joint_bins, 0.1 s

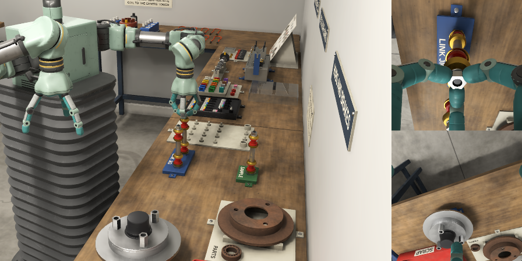R joints 109 69 -83 116 -126 139 119, 383 -369 284, 0 0 -100, 55 84 0, 142, tips 0 -82 147, 71 41 147, -71 41 147. L joints 88 32 -82 104 -131 119 84, 488 130 156, 1 0 -100, 61 79 0, 14, tips 0 16 133, 13 -7 133, -13 -7 133. Torso joints 404. Base. Camera 1246 -1190 776, -43 81 -40, 87 49 3

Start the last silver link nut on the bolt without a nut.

128 128 128 128 128 128 128 255 128 128 128 128 128 128 128 128 128 133 128 121 128 135 121 87 0 128 128 128 128 128 128 128 128 128 128 128 128 128
